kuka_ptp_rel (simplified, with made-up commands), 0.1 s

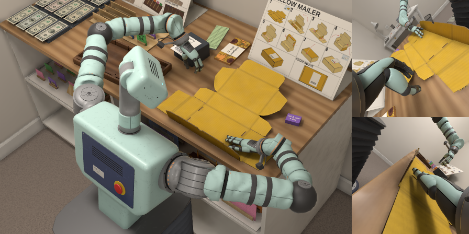R joints 59 70 -67 107 -69 44 106, 445 -149 773, -5 25 -97, 10 97 24, 25, tips 47 87 62, 23 120 82, 4 128 87. L joints 101 67 -94 77 -59 71 89, 589 215 910, 0 0 -100, -7 100 0, 30, tips 13 -18 105, 18 -61 105, 4 -61 105. Torso joints 169. Base. Camera -508 -832 2230, 47 50 -72, 67 -74 -8

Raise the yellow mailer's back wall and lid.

R: PTP_REL {A1 -0.18, A2 -0.46, A3 -0.20, A4 -0.49, A5 -0.05, A6 -0.15, A7 -0.28}
R: GRIP(23.4)
L: PTP_REL {A1 -1.11, A2 -0.33, A3 0.51, A4 -1.85, A5 0.86, A6 -2.69, A7 2.31}
L: GRIP(30.1)
